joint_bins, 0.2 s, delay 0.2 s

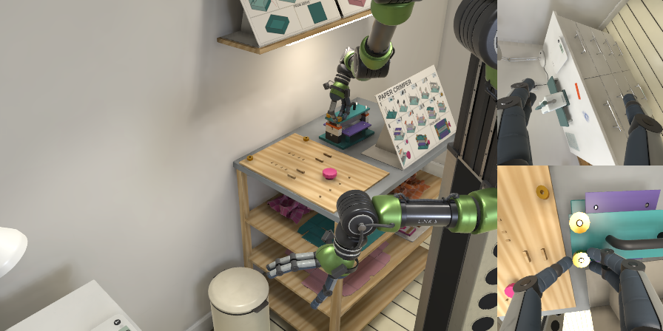R joints 97 33 46 28 -104 48, 59 -747 135, -3 -3 -100, -81 -58 5, 22, tips 0 -20 144, 12 18 145, -12 20 146. L joints -5 -26 121 0 -85 0, 416 190 199, 76 -7 -64, -64 6 -76, 126, tips 0 75 145, 12 -74 147, -12 -74 147. Torso joints 838. Base. Camera 556 946 996, -6 -85 -52, -99 10 -6

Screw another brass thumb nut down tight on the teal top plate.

128 128 127 128 129 127 41 128 128 128 128 128 127 128 128 128 128 128 128 128 128 128 255 128 128 128 128 128 128 128 128 128 128 128 128 128
